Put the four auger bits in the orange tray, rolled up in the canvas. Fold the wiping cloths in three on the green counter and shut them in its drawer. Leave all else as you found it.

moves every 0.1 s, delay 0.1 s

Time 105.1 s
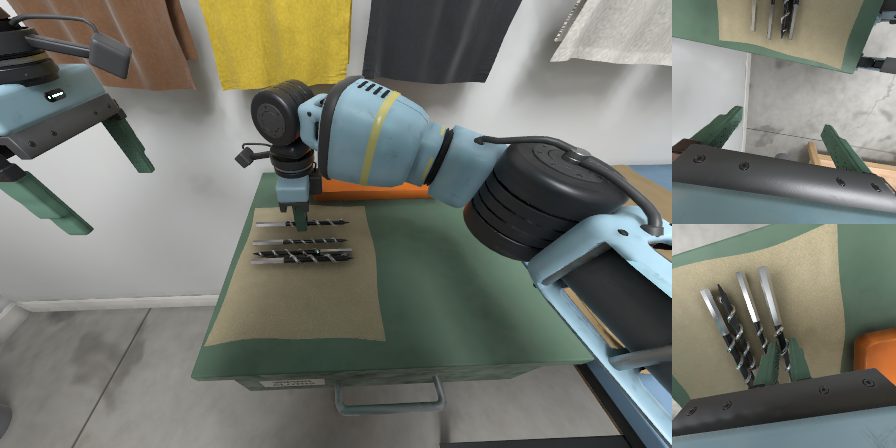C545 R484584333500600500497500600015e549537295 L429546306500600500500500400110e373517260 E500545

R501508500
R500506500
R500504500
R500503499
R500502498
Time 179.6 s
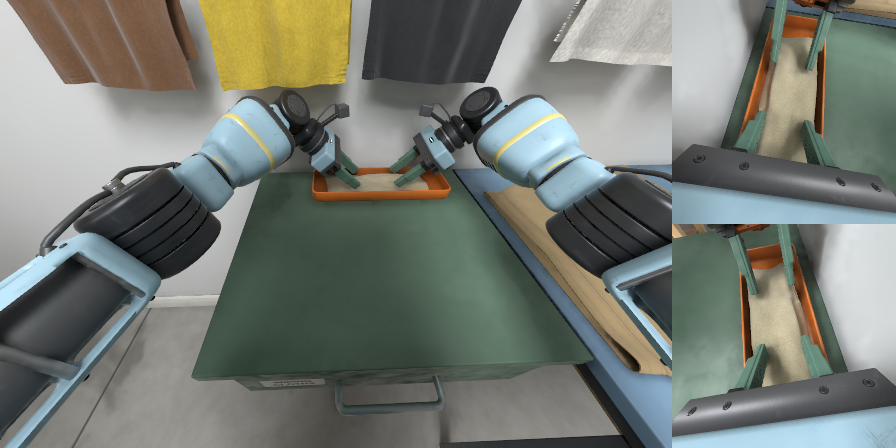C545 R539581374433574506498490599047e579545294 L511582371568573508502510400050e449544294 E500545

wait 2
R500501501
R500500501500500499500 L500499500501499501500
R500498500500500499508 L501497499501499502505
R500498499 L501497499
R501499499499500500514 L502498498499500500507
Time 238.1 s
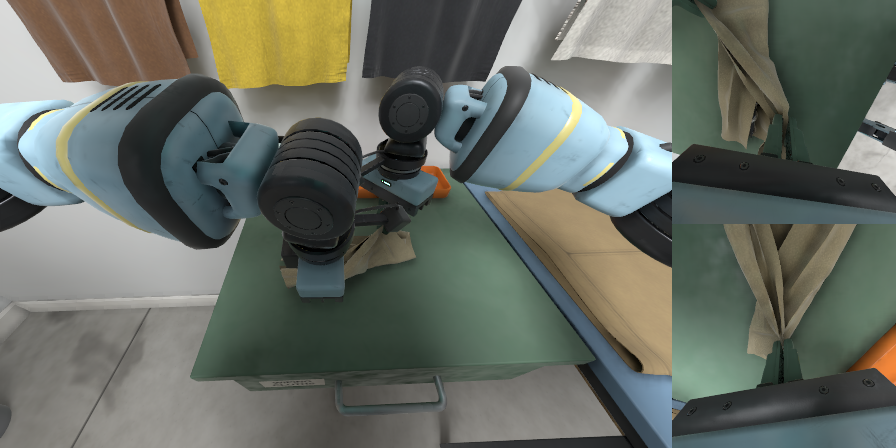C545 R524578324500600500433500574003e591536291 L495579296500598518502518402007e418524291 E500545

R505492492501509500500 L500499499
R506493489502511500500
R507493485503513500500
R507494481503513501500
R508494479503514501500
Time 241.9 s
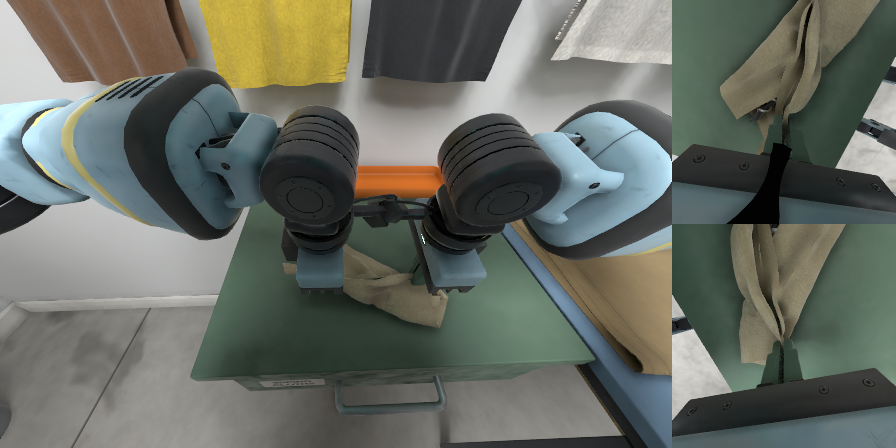C545 R533581302500599511498489599003e607537283 L494578298500599512502512401007e418525291 E500545

R496500522497500500500 L501497510496500500500
R496499522496500500500 L501497510496500500500
R496499522496500500500 L501496509497500500500
R496500521497500500500 L500496509497500500500
R497500519497500500500 L500496509496500500500
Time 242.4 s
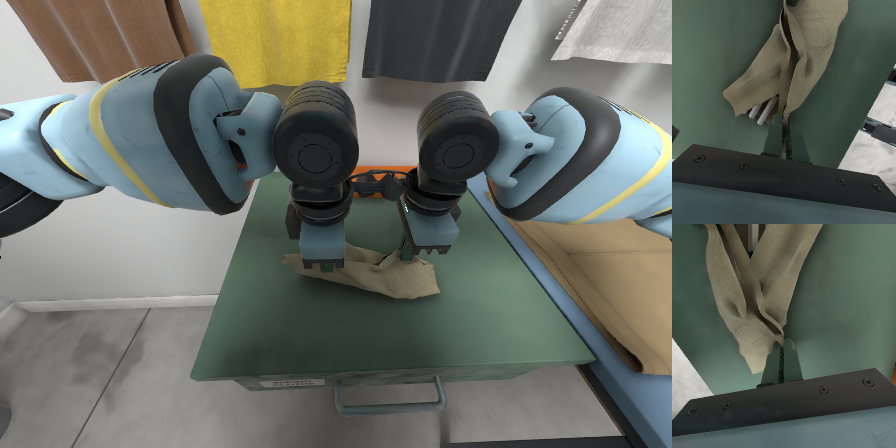C545 R531581313500600505498495600003e601538286 L495576303500600505502505400007e419526292 E500545

R497500517496500500500 L501497508496500500500
R497500515497500500500e491496504 L501497507497500500500e503497501
R498501513498500500500 L501497506498500500500
R499501511 L501496505
R499502510 L501497504
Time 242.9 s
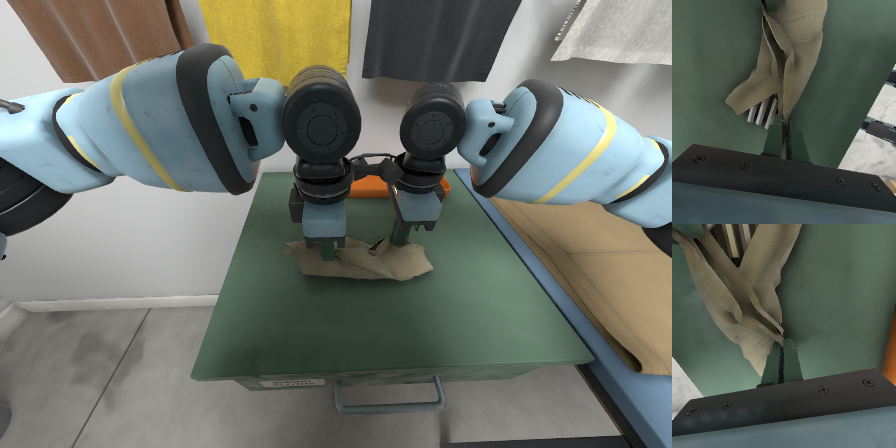C545 R530581321500600500498500600003e597537288 L495575307500600500502500400007e420526292 E500545

R499502509 L501497504
R498502508 L500497503
R499502506 L500497503
R499502504 L500498502
hold
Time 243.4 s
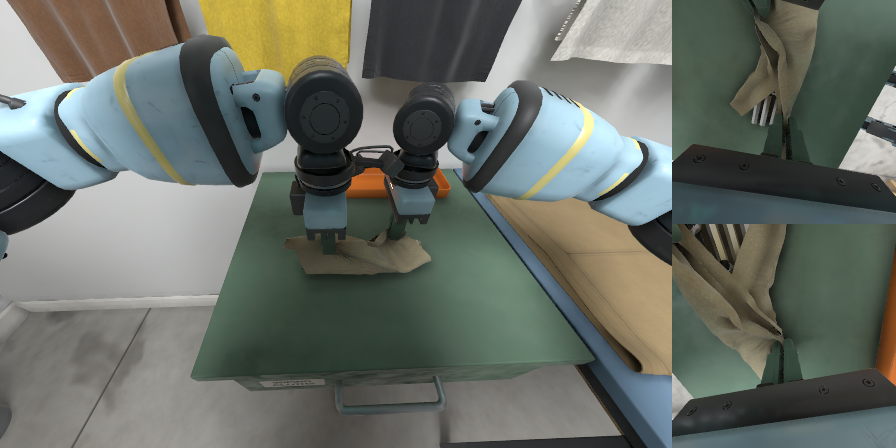C545 R529582325500600500498500600003e595538289 L495573309500600500502500400007e421525292 E500545

hold
hold
hold
hold
R500500500500500500509
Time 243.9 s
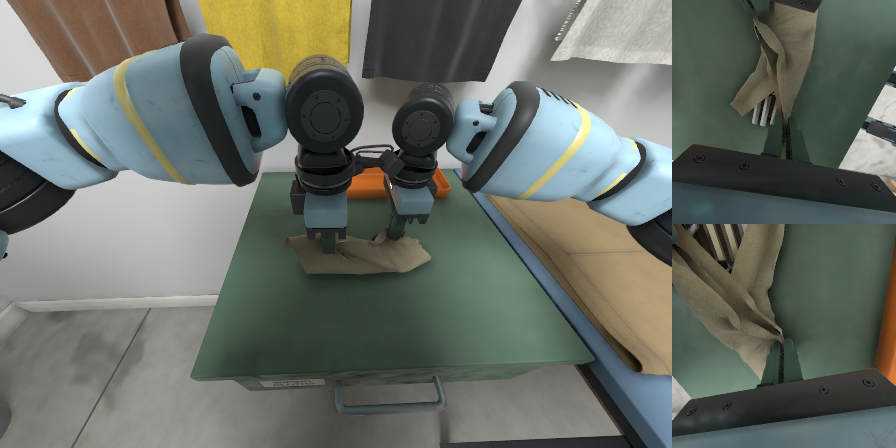C545 R529583325500600500498500600003e595538289 L495573308500600500502500400007e421525292 E500545

R500499500500500500520
hold
R500499500500500501514
R500499499
R501498499
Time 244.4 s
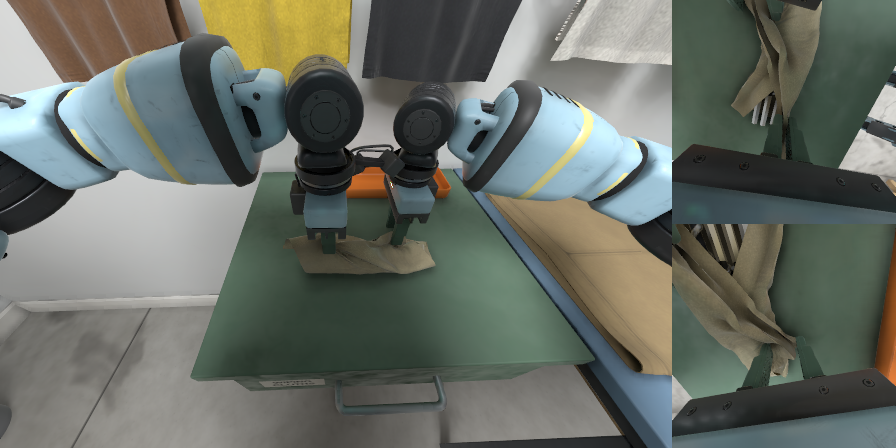C545 R529582325500600500498500600033e595538289 L495573308500600500502500400007e421525292 E500545

R501495499
R501492499
R502488499
R503484499
R503483499
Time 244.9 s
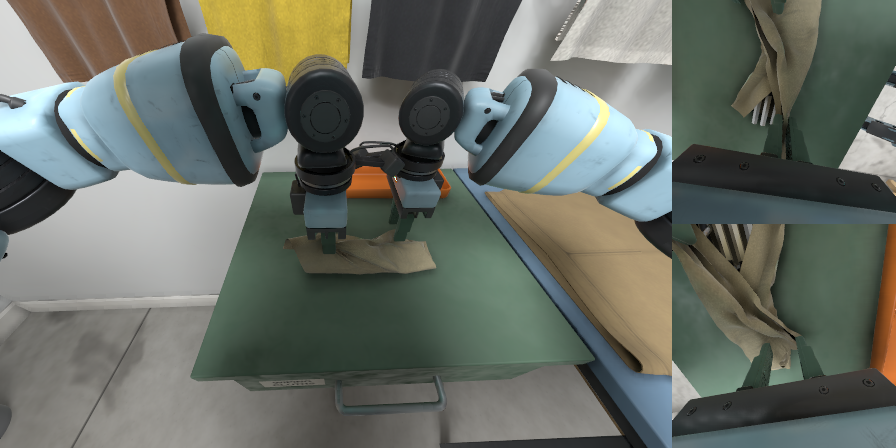C545 R530577324499600500498500600033e596535289 L495573308500600500502500400007e421525292 E500545

R503484498
R503486497
R504487496
R505488496500500499500e504490497
R506489496e505487496
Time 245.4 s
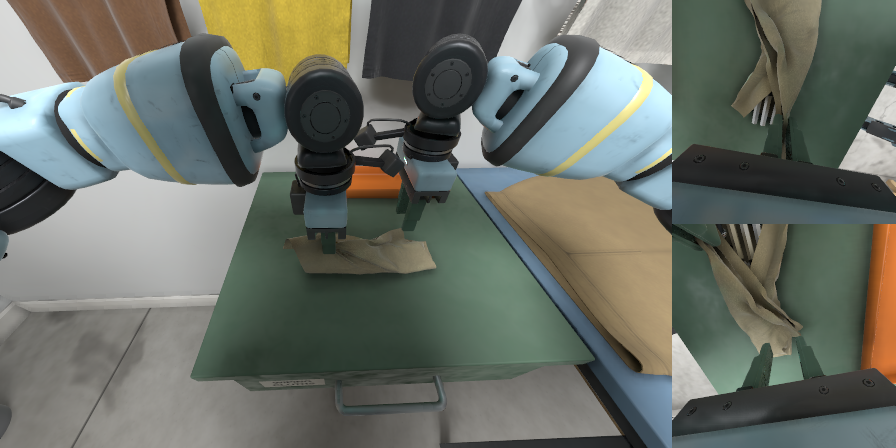C545 R532569323500600500498500600033e597531288 L495573308500600500502500400007e421525292 E500545

R506489494e506486495
R506490494e508488494
R504494496e503492497
R501498499
hold
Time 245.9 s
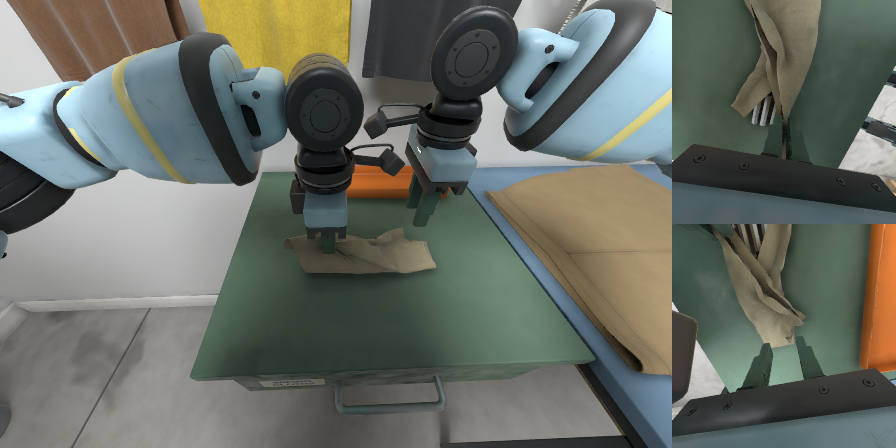C545 R534565320500600500498500600033e599526286 L495573308500600500502500400007e421525292 E500545

hold
hold
R498506507
R496512513500499500496
R496515515
R496514514
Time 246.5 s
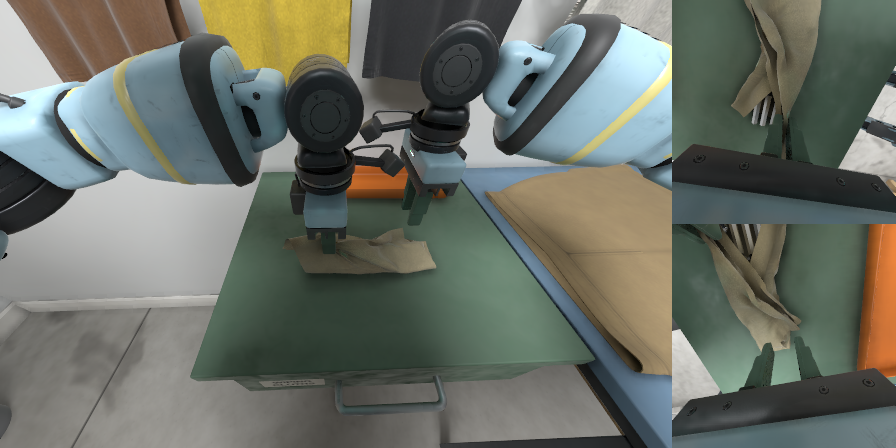C545 R533569325500600500497500600029e597529287 L495573308500600500502500400007e421525292 E500545

R496515512
R497515511500500500496
R498514509
R498514507
R499515506
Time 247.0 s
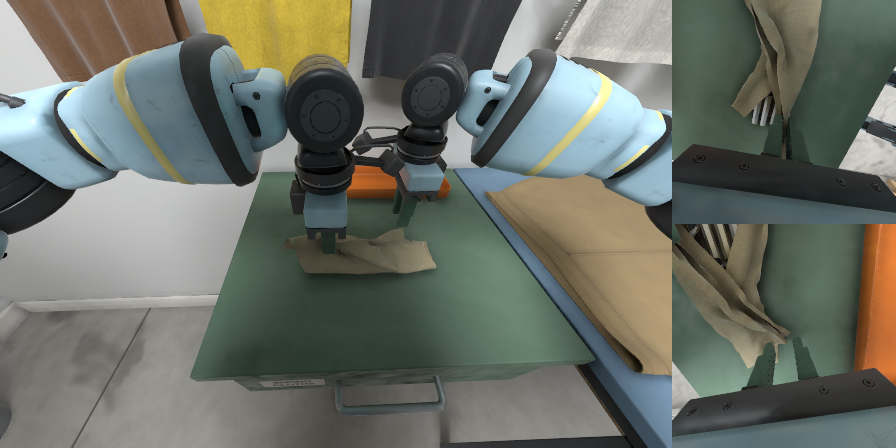C545 R532576330500600500497500600025e594532289 L495573308500600500502500400007e421525292 E500545

R499515505
R499515504
R499514503e500503500
R499511501
R499508500
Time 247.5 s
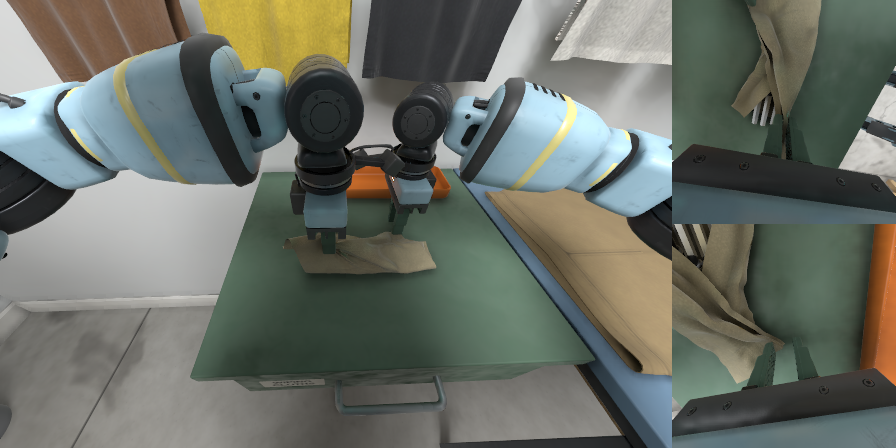C545 R531584332500600500497500600025e593536290 L495573308500600500502500400007e421525292 E500545

R500508500 L500500500
R501507500
hold
R500501500
hold
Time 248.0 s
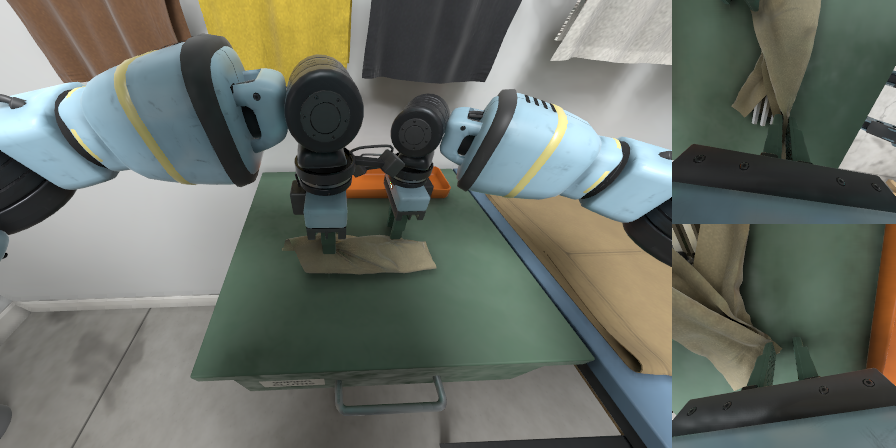C545 R531587332500600500497500600025e594537290 L495573309500600500502500400007e421525292 E500545

hold
hold
R500501500
R500503500
R500503500
R500503500
hold
R500503500
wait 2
R500503500500500500495
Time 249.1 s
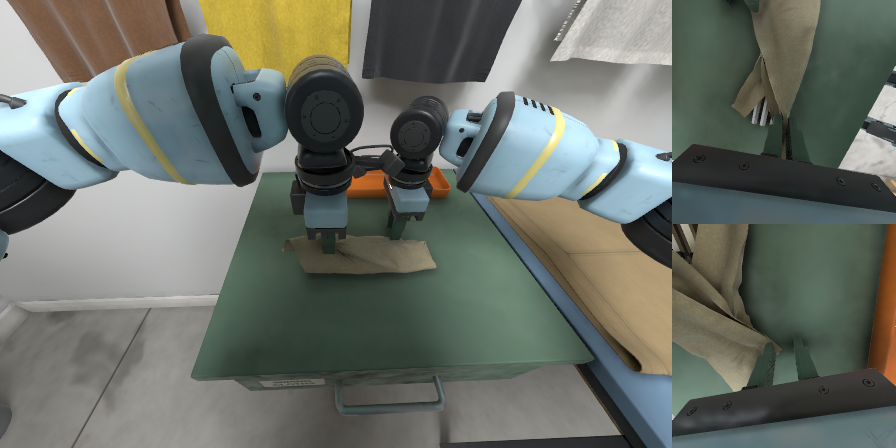C545 R531588332500600500497500600025e594538290 L495573309500600500502500400007e421525292 E500545

R500503501
R500503502500500500494
hold
R500502502500500500494
R500503502
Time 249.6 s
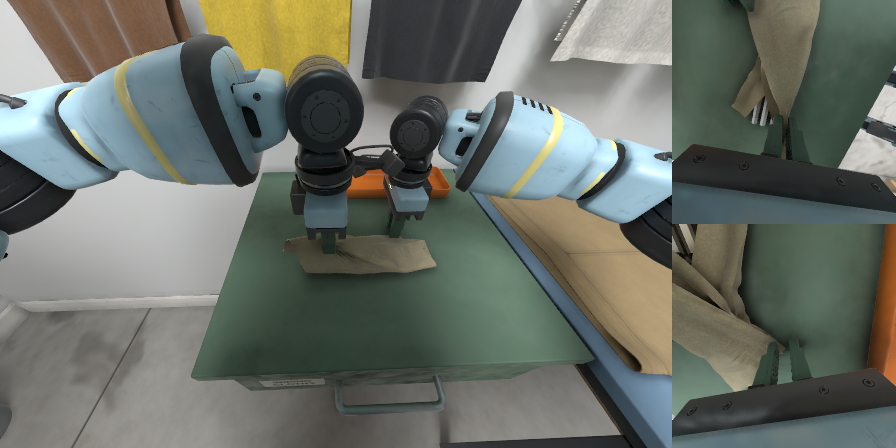C545 R531588333500600499497501600010e593538290 L495573309500600500502500400007e421525292 E500545

R500503502501500500497
R500502502
R500503502500500500495
R500503503
hold
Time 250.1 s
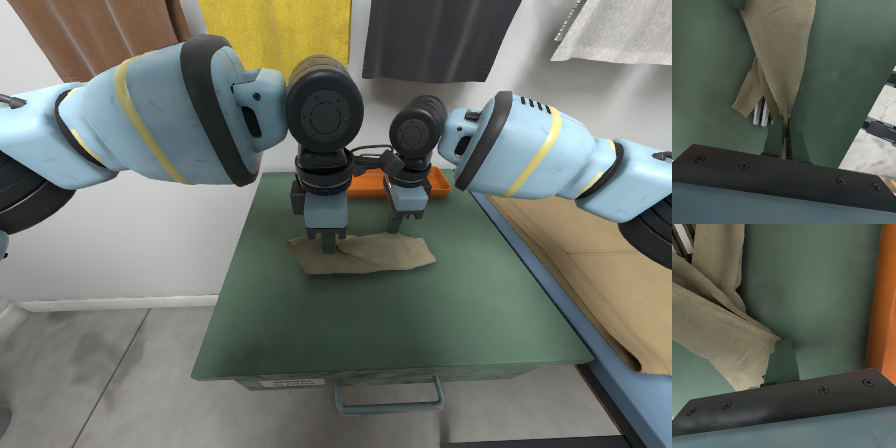C545 R531588333500600500497500600000e593538290 L495573309500600500502500400007e421525292 E500545

hold
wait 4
R500496500
R500492500501501500510
R499493499
R499496498500500500515
